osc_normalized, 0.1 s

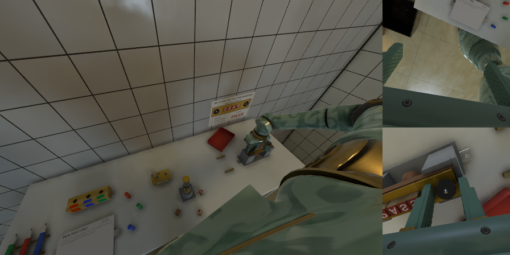R 283 -544 891, 1 0 -100, 32 95 0, 33. L 341 457 1450, 0 0 -100, 0 -100 0, 110. Base. Head -31 45. Camera 103 -42 1489, 60 -37 -71, -52 -85 0

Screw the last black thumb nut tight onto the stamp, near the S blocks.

[0.000, 0.002, -0.001, 0.005, 0.004, 0.049, 1.00, 0.000, 0.000, 0.000, 0.000, 0.000, 0.000, -1.00, 0.000, 0.000, 0.000, 0.000, 0.000]
